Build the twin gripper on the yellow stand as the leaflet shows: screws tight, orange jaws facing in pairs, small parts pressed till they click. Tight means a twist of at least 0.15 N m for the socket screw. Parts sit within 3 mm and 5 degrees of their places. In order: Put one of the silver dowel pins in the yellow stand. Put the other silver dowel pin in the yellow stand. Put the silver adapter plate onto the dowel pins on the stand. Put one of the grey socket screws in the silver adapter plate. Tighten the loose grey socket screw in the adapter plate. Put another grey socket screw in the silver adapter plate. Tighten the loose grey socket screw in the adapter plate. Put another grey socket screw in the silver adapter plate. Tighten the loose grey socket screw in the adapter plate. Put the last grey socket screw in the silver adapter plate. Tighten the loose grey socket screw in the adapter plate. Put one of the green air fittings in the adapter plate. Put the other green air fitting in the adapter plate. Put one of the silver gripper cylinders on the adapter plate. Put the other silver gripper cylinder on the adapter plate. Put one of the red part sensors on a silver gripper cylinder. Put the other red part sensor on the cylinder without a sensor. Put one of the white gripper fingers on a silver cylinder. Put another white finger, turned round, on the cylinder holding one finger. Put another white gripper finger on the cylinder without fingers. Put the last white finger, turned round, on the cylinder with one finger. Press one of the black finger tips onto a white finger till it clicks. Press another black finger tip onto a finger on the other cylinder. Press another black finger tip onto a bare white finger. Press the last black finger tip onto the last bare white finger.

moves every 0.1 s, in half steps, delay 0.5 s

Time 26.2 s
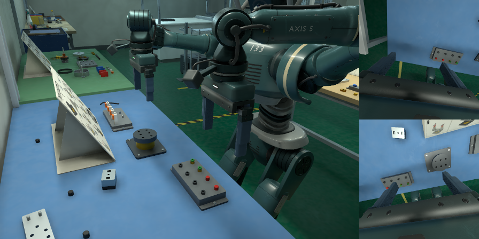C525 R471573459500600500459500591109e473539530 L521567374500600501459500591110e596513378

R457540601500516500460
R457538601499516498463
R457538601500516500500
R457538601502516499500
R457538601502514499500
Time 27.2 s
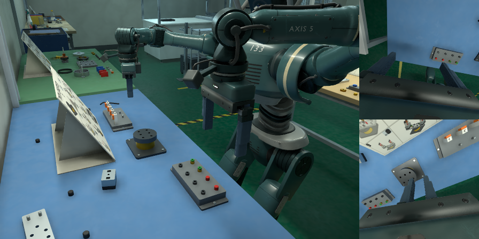C525 R453590502500600500481500598023e474545573 L521567374500600501459499591110e596513378

R458540598500514500500
R460540596501514502500
R465540584501514502500
R472544567502510499500
R481552541502506499500
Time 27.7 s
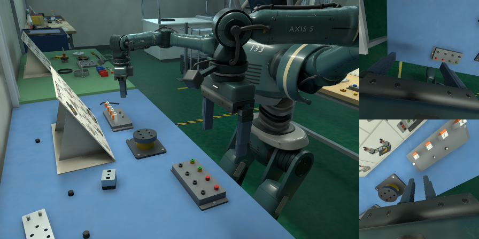C525 R440602532500600500497500600022e482549592 L521567374500600501459499591110e596513378

R490556522501504502500
R497548509
R499536502
R499520498
hold
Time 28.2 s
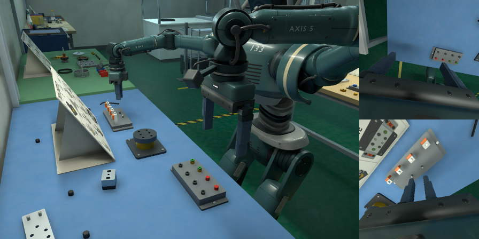C525 R431613554501600500509500600022e489553601 L521567374500600501459500591110e596513378

R500500500
hold
hold
R500508500
R500518500
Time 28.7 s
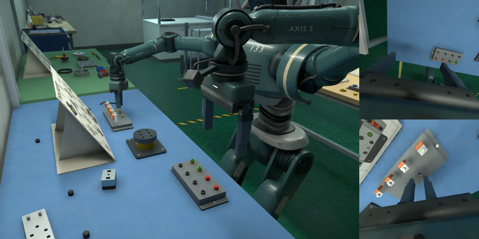C525 R430623556500600500510500600022e489556601 L521567374500600501459500591110e596513378

R498528501
R498530501
R501528502
R500522500
R500512500
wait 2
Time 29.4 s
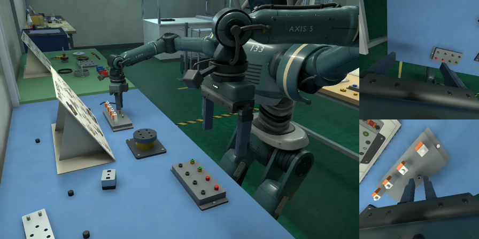C525 R430627556500600500510500600022e489557600 L521567374500600501459500591110e596513378

R500500500502500499478
hold
hold
hold
hold
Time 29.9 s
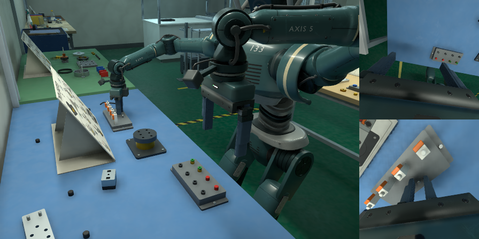C525 R430631556500600500510500600022e488558600 L521567374500600501459500591110e596513378

hold
R500496500
R500490500
R500484500
R500480500
R503474495
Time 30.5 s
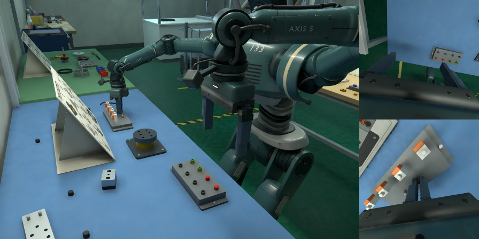C525 R430631556500600501510499600007e488558599 L521567374500600501459500591110e596513378

R509466487
R521462466
R537462441
R549466421499500498500
R555474411
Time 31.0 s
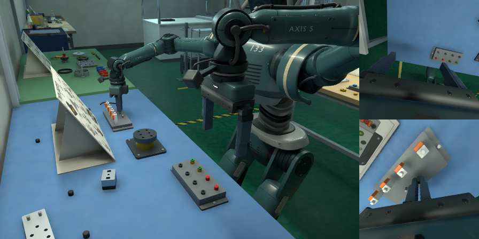C525 R430628556500600501510499600007e488558600 L521567374500600501459500591110e596513378

R557480406
R559480403
R559478405e470492457
R557478406e467488447
R559480405
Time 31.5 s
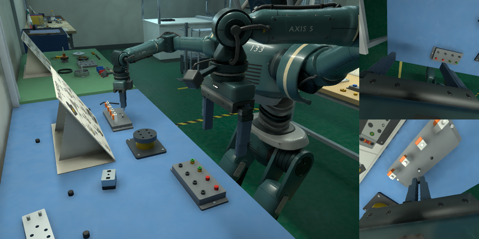C525 R437619544500600501510499600007e487556599 L521567374500600501459500591110e596513378

R560482407
R558482408
R553486411
R546498424
R535514442
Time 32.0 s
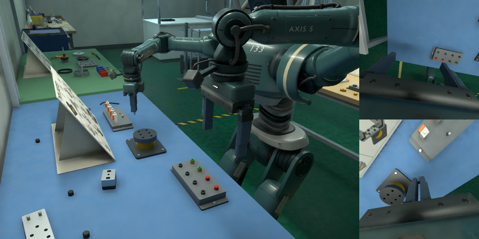C525 R454612515500600501510499600007e480554587 L521567374500600501459500591110e596513378

R523526464
R510530484
R501526498
hold
hold
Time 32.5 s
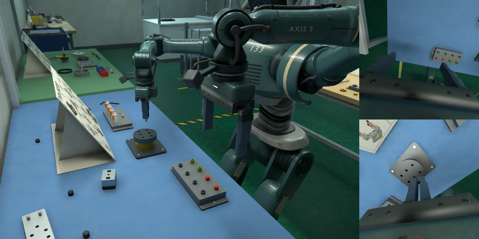C525 R468609494500600501510499600007e472554568 L521567374500600501459500591110e596513378

hold
R499510498
R499518498499500502500
R499522498
R500520500
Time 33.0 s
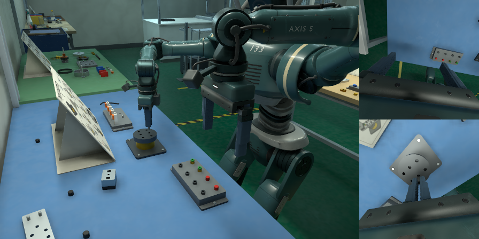C525 R471615489500600500510500600007e471557564 L521567374500600501459500591110e596513378

R500518500
R500520500
R500522500
R500522500
R500520500
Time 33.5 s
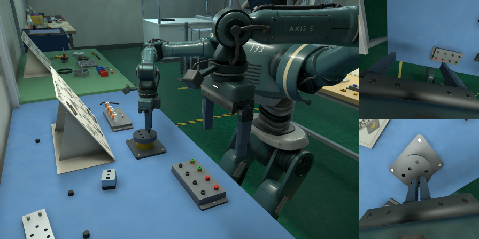C525 R471619489499600500510500600007e471559564 L521567374500600501459500591110e596513378

R500512500
R500502500
R500494500
R500492500
hold
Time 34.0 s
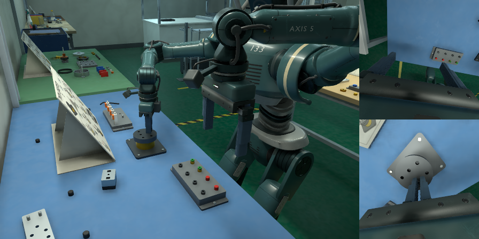C525 R471622488499600500510500600007e471560563 L521567374500600501459500591110e596513378

hold
hold
R500494500500500500514
R500494500500500500508
hold
hold
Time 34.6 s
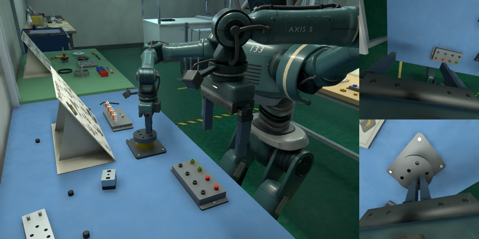C525 R471622489499600500510500600007e471560563 L521567373500600501459500591110e596513378

R501500502
R501488502
R499474502
R493468512
R483468526500500500507
R467476552e510478547
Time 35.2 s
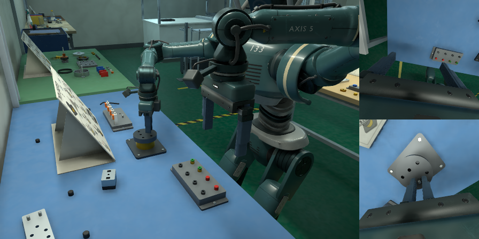C525 R471621488499600500510500600015e471560563 L521567374500600501459500591110e596513378

R453490573
R446502585
R442508591
R440510593
R440510591
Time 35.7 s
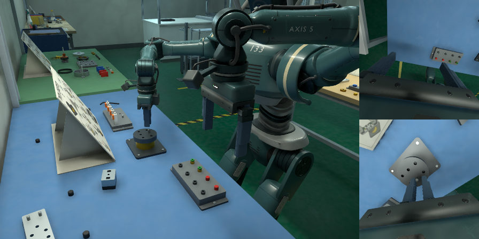C525 R469614491499600500510500600019e472557567 L521567374500600501459500591110e596513378

R440510591
R440512591
R445516588502500499500
R451518579
R458526563
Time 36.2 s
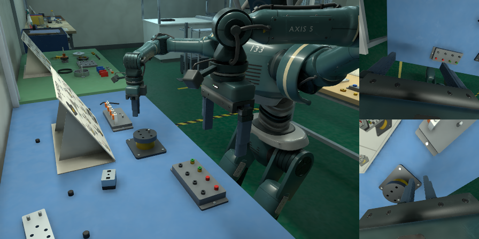C525 R456614512500600500510500600022e479555586 L521567374500600501459499591110e596514378

R470534545e507502508
R486536523e503502503
R494530508
R498520501
hold
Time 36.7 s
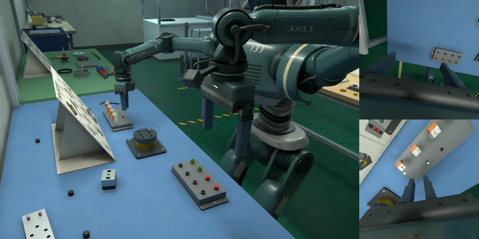C525 R439618539500600500510500600022e485556596 L521567374500600501459499591110e596514378

hold
hold
R502510499
R500520500
R500524500
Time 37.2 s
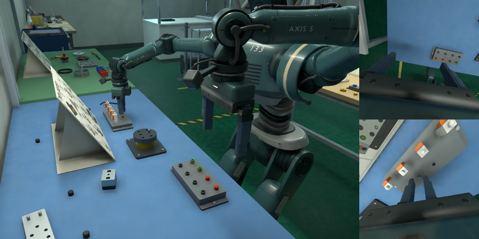C525 R435626545500600501510499600022e486558597 L521567374500600501459500591110e596513378

R500522500
R500514500
hold
hold
R500500500500500500478
hold
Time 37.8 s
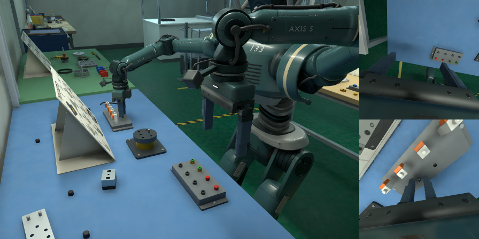C525 R435630545500600501510499600022e486559597 L521567374500600501459500591110e596513378

hold
hold
hold
hold
R500496500
R500490500
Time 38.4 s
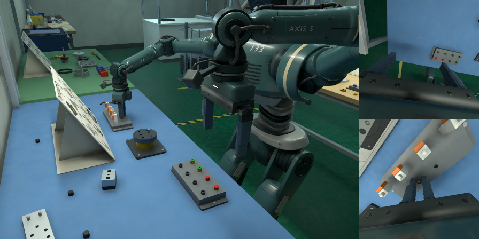C525 R435632545500600501510499600017e486559597 L521567374500600501459500591110e596513378

R500482500
R500478500
R503472495
R508464485
R518460463
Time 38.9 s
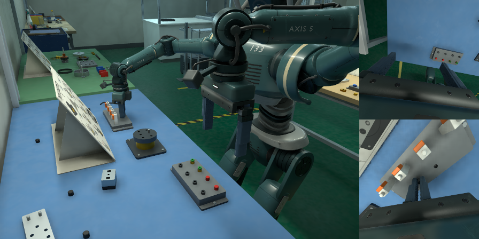C525 R435631545500600501510499600007e486559597 L521567374500600501459500591110e596513378

R531462436
R539466415
R545474405
R547478400e467490447
R546478403
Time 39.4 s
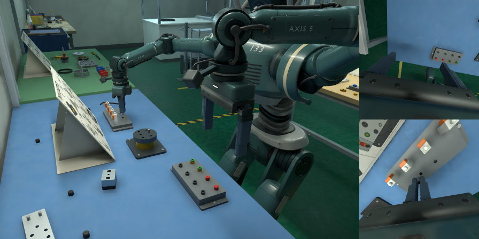C525 R436623543500600501510499600007e486557597 L521567374500600501459500591110e596513378

R547478400
R547480400
R548482402
R543486408
R537498422
